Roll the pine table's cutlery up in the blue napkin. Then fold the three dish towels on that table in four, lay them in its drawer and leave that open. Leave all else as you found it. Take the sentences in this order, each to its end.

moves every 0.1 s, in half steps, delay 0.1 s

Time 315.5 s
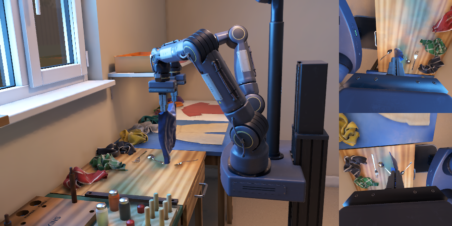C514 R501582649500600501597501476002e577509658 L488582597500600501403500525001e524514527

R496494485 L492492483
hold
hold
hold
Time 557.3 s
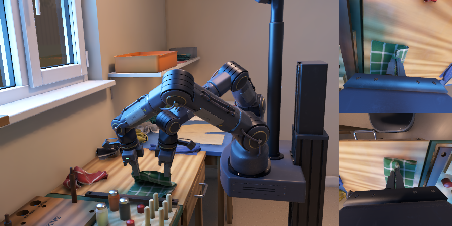C514 R491636546495595530483529406003e555548563 L461638557513596526509473596004e503544494

R493528475506498499500 L496524481506496497500
R494528477506498499500 L498524482506498499500
R496522483504498498500 L497518488
R497516490 L499514494502500500500
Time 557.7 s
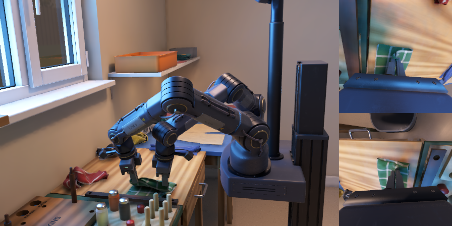C514 R489642541496594535485534407003e551557560 L460643552515594531506468595004e503548491

R500508496500500500500 L500508498
L502502498
hold
hold
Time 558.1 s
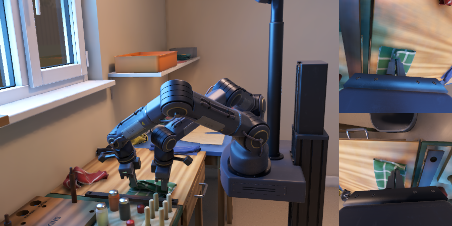C514 R488644539496594535485534407003e551559560 L460645551515594531507468594004e503549490

hold
R502502500 L502500500
R502506498500500498500 L500506500502498500500
R502512496500500496500 L500512498
R502514496500500496500 L500514496
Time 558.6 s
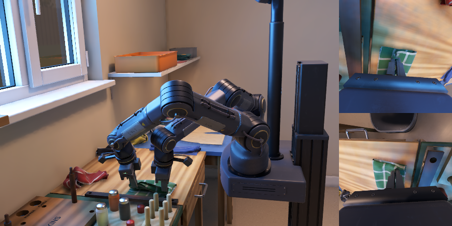C514 R488645539498594535486535407003e549561560 L459646551514594532506467594004e502550490

R502514496 L502510498
R502510498500502498500 L502506500
R502504500 L502504500
hold
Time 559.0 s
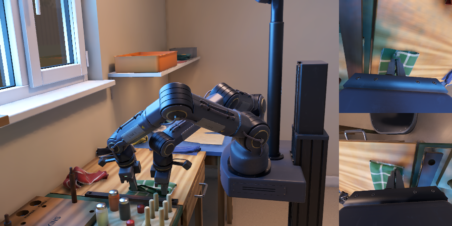C514 R488648538500593536485535408003e548564560 L459648550514594532506467594004e502551490

R502498500
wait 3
L502496502
hold
hold
